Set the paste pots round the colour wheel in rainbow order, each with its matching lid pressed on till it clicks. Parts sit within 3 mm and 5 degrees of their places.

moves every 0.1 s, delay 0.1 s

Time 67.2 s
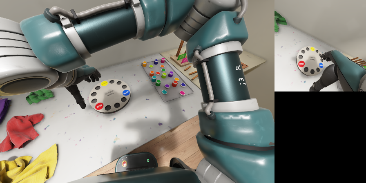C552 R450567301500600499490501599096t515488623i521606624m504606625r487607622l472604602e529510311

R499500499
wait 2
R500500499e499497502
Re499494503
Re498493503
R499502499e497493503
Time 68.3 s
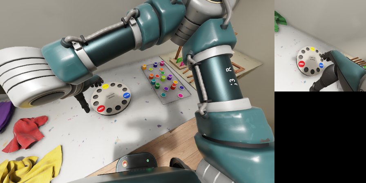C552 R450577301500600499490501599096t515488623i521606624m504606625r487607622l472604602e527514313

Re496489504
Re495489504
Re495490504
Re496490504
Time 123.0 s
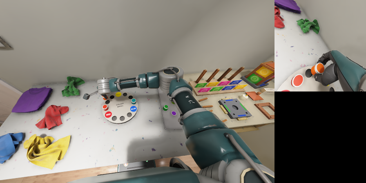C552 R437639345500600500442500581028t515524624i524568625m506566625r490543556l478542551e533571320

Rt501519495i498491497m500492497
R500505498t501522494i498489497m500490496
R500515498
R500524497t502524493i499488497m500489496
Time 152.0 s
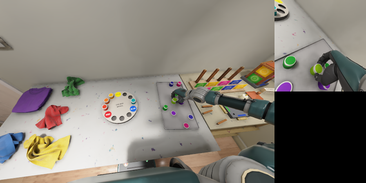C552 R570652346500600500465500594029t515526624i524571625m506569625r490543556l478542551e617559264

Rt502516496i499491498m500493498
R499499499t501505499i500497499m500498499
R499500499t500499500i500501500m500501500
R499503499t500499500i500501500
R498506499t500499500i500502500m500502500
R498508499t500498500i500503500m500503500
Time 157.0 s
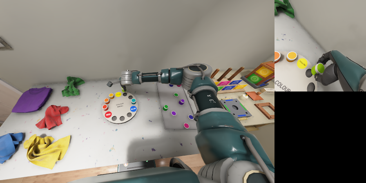C552 R470638364500600500465500594028t515525624i524568626m507567625r490543556l478542551e557567319

R499500499
hold
Rt501517496i499491498
R499505498t501519495i499490497m499492497
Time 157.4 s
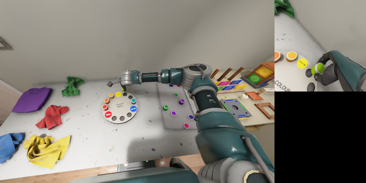C552 R470639364500600500465500594028t516524624i523568626m507567625r490543556l478542551e557567319

R499515498
R499524498t501519495
R499528498m500492497
R499526498t501520494i499489497
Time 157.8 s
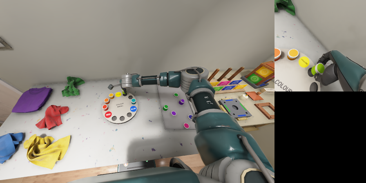C552 R470647363500600500465500594028t515525624i523568625m506567625r490543556l478542551e556572318

R499519498t501521494m500491497
R499512499e496505500
R499509499
R499506499
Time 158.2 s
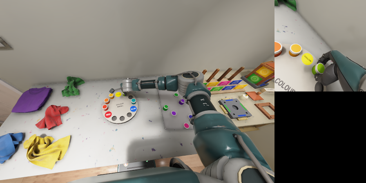C552 R470654363500600500465500593028t515525624i524568625m506567625r490543556l478542551e554575318

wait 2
R500500499t502515497i499492498m500493498
R500499499t501505499i500497499m500498499
Rt500499500i500501500m500501500
Rt500499500
R499498499t500499500i500502500m500502500
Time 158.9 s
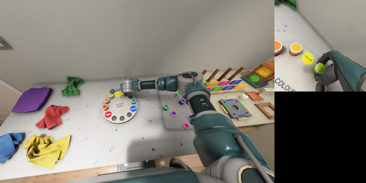C552 R470654363500600500465500594031t515523624i524569625m506569625r490543556l478542551e555576317

R499495499t500498500i500502500m500502500
R499483499t500495500i500506500m500506500r500499501l500499501
R500473498500500501500t500494500i500506500m500507500r500499502l500500503
R503477492499500502500t500496500r500498506l500499503
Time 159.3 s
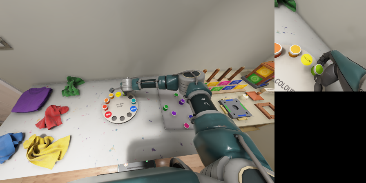C552 R470647363499600500465500594043t514518625i524575625m506575625r490542557l478541553e556573318

R505489486499500503500r500499504l501498506
R506500484499500503500r500499507e513501496
R505506485499500502500r500499505l500500503e508502497
R503510490t501500500r500499503l500500502
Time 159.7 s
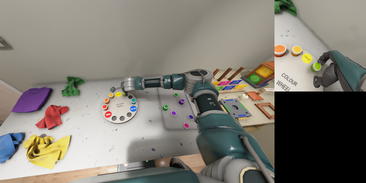C552 R473647357496600499465500594045t514517624i524576625m506577625r490541564l478539558e561572316

R501512495r500500502
R500513497
R500516496i499501500l501500501
R501519494
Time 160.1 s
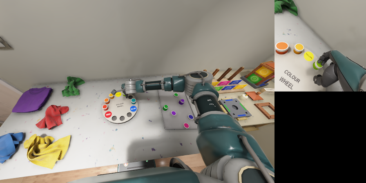C552 R472649357494600501465497593044t515517624i524575625m506575624r490541566l478539559e562575317

R501522494m500502502
Ri500502501m501502503
R502521494
Ri500503502m501503504
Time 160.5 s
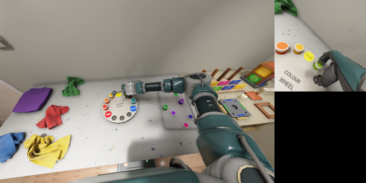C552 R472649358493600503465495593043t515517624i523575624m506575623r490541566l479539560e561576317

Rm501504504
R502519495t500499500i500505502m502505504
R501508498m502506504
R501495500m502506504e499490503
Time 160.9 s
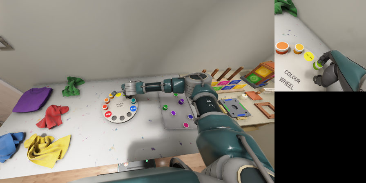C552 R472649358494600502465496594045t515516624i524577626m506576625r490541566l479539560e562575317

R501486501i500504500e502486503
R505480501498501499500i500499499m501506502e505484502
R521477499499503499500i500498499m499499498e519482497
R537478499499503499500m499497497
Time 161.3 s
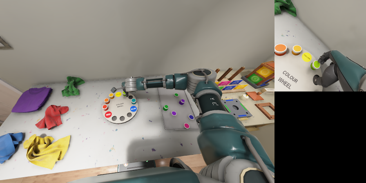C552 R477642357496600499467500594049t515516624i523579626m508582628r490541566l479539560e566569315

R549487501500503500500m499496498
R552497502500504500500
R553503502500504499500e538494479
R552504502500504499500e535493478
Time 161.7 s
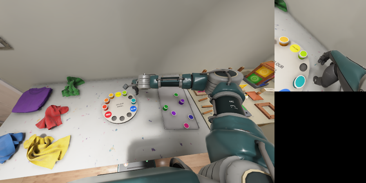C552 R501639358496600499472500596047t515516624i523578625m507578626r490541566l479539560e583565308

R552503502500503499500e534492476
R553503502500503499500
R554504502500504499500
R554504502500504499500
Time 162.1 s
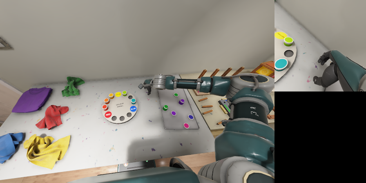C552 R521641359497600499477500597047t515516624i523578625m507578626r490541566l479539560e597563297

R553503503500504499500
R553503503500504499500e522493474
R553503502500504499500e519493475
R553503502501504499500e517494476
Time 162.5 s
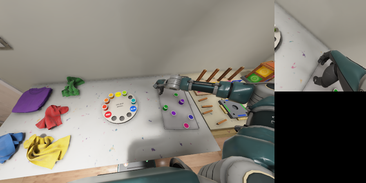C552 R547643361498600500483500599047t515516624i523578625m507578626r490541566l479539560e606561285

R553503502500504499500
R553503502500503499500
R552503502500503499500
R549504501500504499500
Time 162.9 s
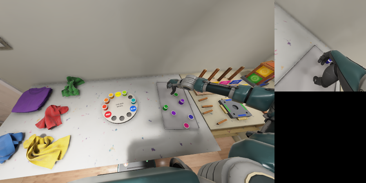C552 R567644362499600500487500599047t515516624i523578625m507578626r490541566l479539560e612559275

R538502501
R525501500501502499500
R511500500
R503500499
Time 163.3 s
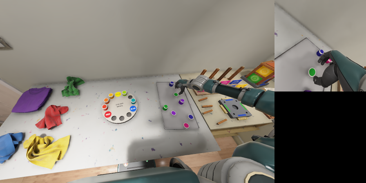C552 R579645363500600501491499600047t515516624i523578625m507578626r490541566l479539560e614558271

hold
hold
hold
R498509499
R498520499e495504510
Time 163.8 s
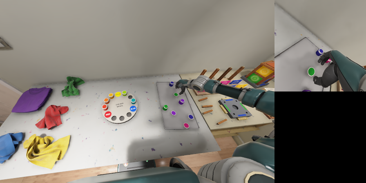C552 R579646363500600501491499600047t515516624i523578625m507578626r490541566l479539560e614559272

R498527499
R498526500
R499521499
R499513499
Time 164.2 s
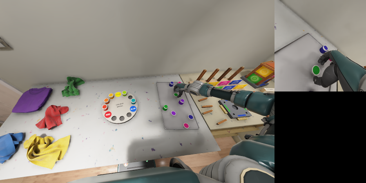C552 R579658363500600500491500600047t515516624i523578625m507578626r490541566l479539560e611562276

R499505498500500500500
hold
R499499499
hold
R499500499t500503500i500497500m500496500
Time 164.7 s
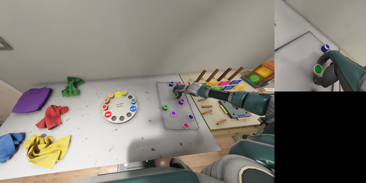C552 R579659363500600500491500600047t515516624i523578625m507578626r490541566l479539560e611563277

R499501499t500508500i500491500m500494500
R500502499t500510500i500490500m500494500
R500502499t500504500i500495500m500494500
Rm500495500
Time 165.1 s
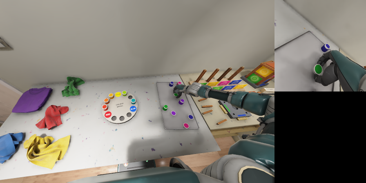C552 R579659363500600500491500600033t515522625i524570626m507571626r490541566l479539560e611563277

Rt501513497i499493498m500494498r500500499l500500499
Rt502526492i499486496m499489495r500500497l500500497
R499500499t503530490i498485496m499488495
R499499500t502525492i499488497m499491496r500500497l501500497
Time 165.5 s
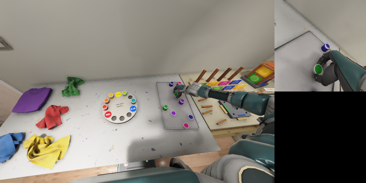C552 R579660363500600500491500600029t515525624i524569625m506568625r490541564l479539557e611563277

R499492500t502526492i498486496m500490496r500500497l501501498
R498482499t502524493l501501498
R498467498t502522494i498486497m500490497r500500497l500500498
R497457496t502520494i498488497m500491497l500500498
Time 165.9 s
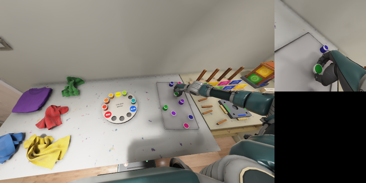C552 R579653363500600500491500600028t515525624i524569625m506568625r491541561l479540555e612561274

R489458488t502519495m500492498r499500497l500500498
R480467478t502517496i498490498m500494498l500501498
R472479469t502515496r500501498
R467490464t502515497i499491498m500495498r500501498l500501499
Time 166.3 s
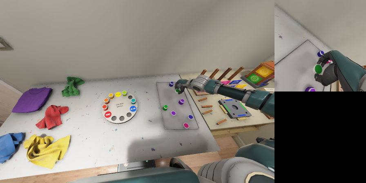C552 R572638356500600501491499600029t515524624i524569626m506568625r490541558l479541552e616557266

R465497463t502514497l500501499
R465500463t502513497i499492498r500501499
R465500463
R467500464m501496499r500501499
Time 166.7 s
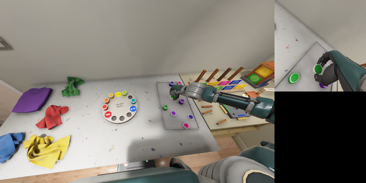C552 R556637338500600501491499600029t515524624i524569626m506568625r490542557l478542551e617558263

R474500472e500499502
R483500482t501515497i498491498m500495499r499501499
R491499491
hold
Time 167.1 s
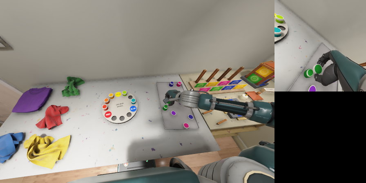C552 R550637332500600500491500600030t515524624i523569626m506568625r490543556l478542551e617558264

hold
Rt501513497i499492498
R499501499t501511497m500496499
R499509499
R499518499i499493498
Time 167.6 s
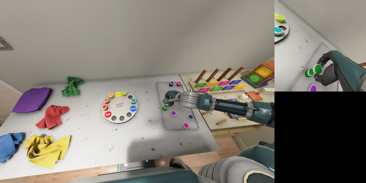C552 R550640332500600500490500600030t515524624i523569626m506568625r490543556l478542551e617558265

R499524499t501514497i499492498
R500524499t501517496i499490498m500494498
R499519499t502519495i499489497m500493497
R499513499
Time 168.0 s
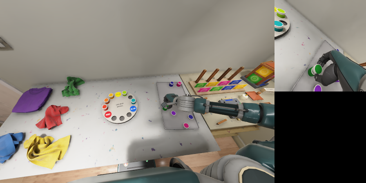C552 R550649332500600500490500600029t515524624i524569626m506568625r490543556l478542551e615561268

R499509499t502517496
R500507499m500494498
R499505499
hold
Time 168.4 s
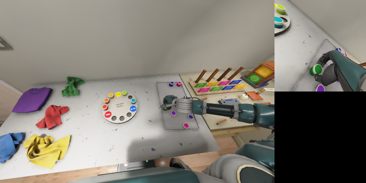C552 R550652332500600500490500600029t514524624i524569625m506568625r490543556l478542551e615562269

hold
R500499499t502513497i499492498m500496499
Rt501505499i499497499m500499499
R499501499t500499500i500501500m500501500
R499504499t500499500i500501500m500501500
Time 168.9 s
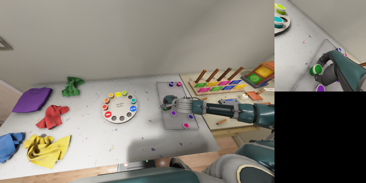C552 R550652332500600500490500600030t515524624i524569625m506569625r490543556l478542551e615562269

R499507498t500498500i500502500m500502500
R499510498t500498500i500502500m500502500
R499508498t500494500i500506500m500506500r500499501l500499501
Rt500496500i500505500m500506500r501497503l500500503
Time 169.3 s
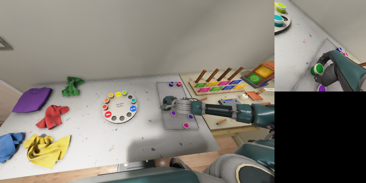C552 R550655331500600500491500600035t514521624i524572625m506571625r490543556l478542551e614564270

Rr500498506l500499503
Rr500499504l501497504
Rr500500503l501498505
Rr500500502l500500503
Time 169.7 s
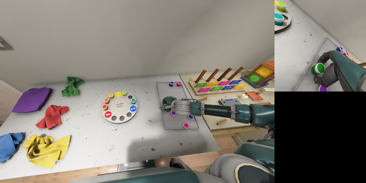C552 R550655331500600500490500600044t514518624i524576625m506576625r490540561l478539555e614564270

R499499500t501500500r500500502l500501503
Rr500500502l500500502
R499499500r500500502
Rr500500502
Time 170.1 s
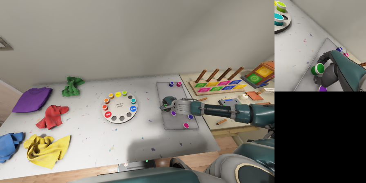C552 R550655332500600500491500600044t515518624i524576625m506576625r490540564l478539559e614564270

Rr500500502
hold
Rt500505500i500494500m501495500
R500501498t500510500i500490500m501490500
Rt500508499i499496500m500497500r500500499
Rt500499500i500499500r500500501
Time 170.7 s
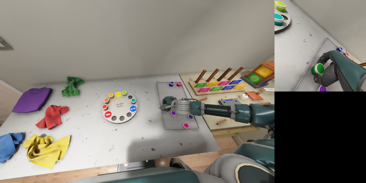C552 R550655331500600500490500600031t515524624i524570625m507570625r490540566l478539559e614564270

R499500499t500504499i499496499m500498499r500501500
Rt501518495i499488497m500489497r500501498l501500498
R499495499t503532489i498482495m499483495r500500497
R499486499m499486495r500500497l501501497
